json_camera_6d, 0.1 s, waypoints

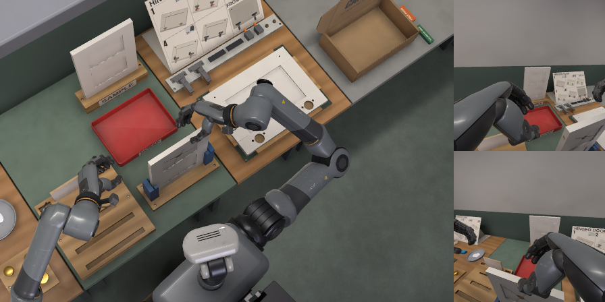R -108 -56 1669, -58 59 56, -61 -77 19, 40, tips 17 19 124, 26 75 124, 6 75 124, -15 76 121. L -306 54 1618, 45 -14 88, 57 81 -17, 31, tips 17 -23 124, 26 -71 124, 6 -71 125, -15 -71 121. Base. Camera 1929, 8 -34 -94
{"right": {"position": [-0.108, -0.056, 1.669], "rotation": [-0.547, 0.233, -0.804, -0.607, -0.772, 0.188], "gripper": 0.040, "thumb": [0.017, 0.019, 0.124], "index": [0.026, 0.075, 0.124], "middle": [0.006, 0.075, 0.124], "ring": [-0.015, 0.076, 0.121]}, "left": {"position": [-0.306, 0.054, 1.618], "rotation": [0.688, -0.575, -0.443, 0.567, 0.807, -0.166], "gripper": 0.031, "thumb": [0.017, -0.023, 0.124], "index": [0.026, -0.071, 0.124], "middle": [0.006, -0.071, 0.125], "ring": [-0.015, -0.071, 0.121]}, "base": [0.000, 0.000, 0.000]}

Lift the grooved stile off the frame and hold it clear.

{"right": {"position": [-0.122, -0.039, 1.697], "rotation": [-0.547, 0.233, -0.804, -0.607, -0.772, 0.189], "gripper": 0.029, "thumb": [0.017, 0.025, 0.124], "index": [0.026, 0.071, 0.124], "middle": [0.006, 0.069, 0.124], "ring": [-0.015, 0.069, 0.121]}, "left": {"position": [-0.307, 0.054, 1.618], "rotation": [0.679, -0.580, -0.451, 0.570, 0.803, -0.176], "gripper": 0.031, "thumb": [0.017, -0.023, 0.124], "index": [0.026, -0.070, 0.125], "middle": [0.006, -0.071, 0.125], "ring": [-0.015, -0.071, 0.121]}, "base": [0.001, 0.000, -0.001]}
